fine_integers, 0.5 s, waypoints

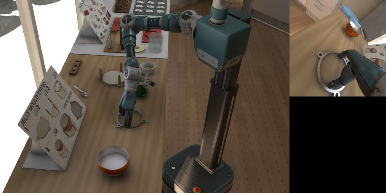R 456 -138 13, 7 -4 -100, 72 70 2, 95, tips 15 -7 124, 23 104 125, 6 102 126, -10 41 66, -22 39 59. Base. Camera 1177 898 1168, -48 -61 -63, -79 61 2
45632,-13832,1327,11975,28234,-120,9537,1517,-710,12370,2350,10413,12466,649,10242,12601,-996,4063,6605,-2160,3927,5941,0,0,0

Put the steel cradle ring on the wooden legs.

45637,-13909,1103,12012,28240,-213,9600,1713,-2299,11789,2454,11010,12288,554,12082,12202,-997,4062,6608,-2136,3930,5953,0,0,1
